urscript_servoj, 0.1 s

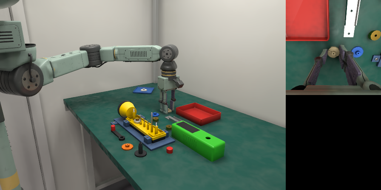R joints -18 95 88 89 85 92 37, 728 -250 20, 0 0 -100, -95 30 0, 34. Torso joints 600. Base. Camera -29 -739 376, 73 61 -31, 64 -77 -2
servoj([-0.3211, 1.6504, 1.5327, 1.5573, 1.4893, 1.6058, 0.6396])
rq_move(183)
set_torso([0.600])
set_base([0.000, 0.000, 0.0000])

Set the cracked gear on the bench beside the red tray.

servoj([-0.3249, 1.6473, 1.5349, 1.5635, 1.4941, 1.5992, 0.6377])
rq_move(153)
